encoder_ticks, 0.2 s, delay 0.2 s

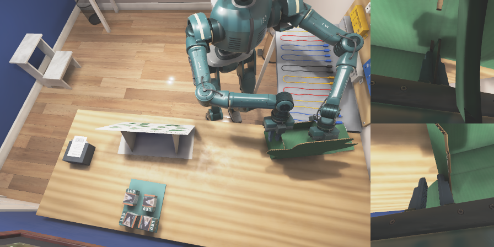R joints 83 12 -80 78 -119 91 -105, 575 -28 151, 36 -8 -93, 20 98 0, 20. L joints 81 36 -105 72 -114 36 -142, 661 205 22, 58 -16 -80, 26 97 0, 2. Torso joints 412. Base. Camera 787 -400 1035, -42 1 -91, 26 96 -11
2994,2183,1132,2932,689,3086,853,20,2966,2453,855,2872,746,2459,430,2,412,0,0,2048

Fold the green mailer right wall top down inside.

2991,2147,1124,2889,682,3072,846,55,2965,2451,854,2870,739,2459,436,0,412,0,0,2048
